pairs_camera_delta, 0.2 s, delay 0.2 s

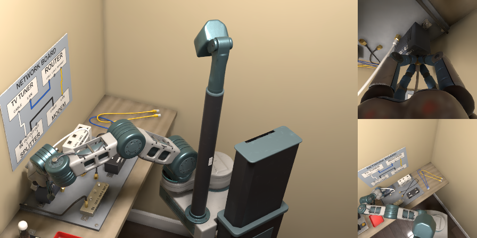R -474 199 1655, -29 30 91, -85 -52 -10, 14, tips 0 -15 157, 16 0 157, 0 17 157, -15 0 157. Base. Camera 1312, 7 -79 -61

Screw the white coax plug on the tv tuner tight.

position x=-1 y=-3 z=-1 rotation rx=+0.6 ry=-7.5 rz=-5.0 grip=+4 thumb thumb_x=+0 thumb_y=-2 thumb_z=+0 index index_x=+3 index_y=+0 index_z=+0 middle middle_x=+0 middle_y=+3 middle_z=+0 ring ring_x=-3 ring_y=+0 ring_z=+0 | base forward=+0 left=+0 turn_left=+0.0
